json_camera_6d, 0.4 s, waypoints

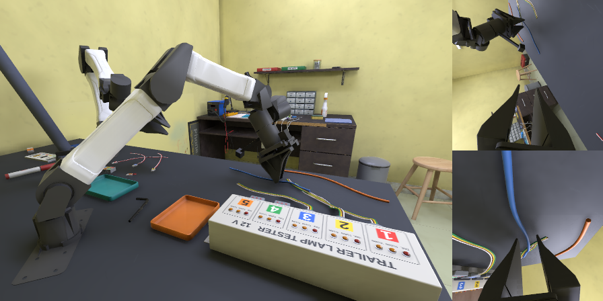R 150 79 628, 48 87 -3, 54 -27 80, 28. L -196 -68 694, 92 36 13, -37 78 51, 25. Camera 279, -2 -96 -30
{"right": {"position": [0.150, 0.079, 0.628], "rotation": [-0.693, 0.404, 0.598, 0.536, -0.267, 0.801], "gripper": 0.028}, "left": {"position": [-0.196, -0.068, 0.694], "rotation": [-0.076, 0.517, -0.852, -0.373, 0.778, 0.505], "gripper": 0.025}}

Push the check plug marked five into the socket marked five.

{"right": {"position": [0.150, 0.080, 0.629], "rotation": [-0.690, 0.401, 0.602, 0.537, -0.273, 0.798], "gripper": 0.024}, "left": {"position": [-0.196, -0.068, 0.693], "rotation": [-0.074, 0.516, -0.854, -0.369, 0.781, 0.504], "gripper": 0.025}}
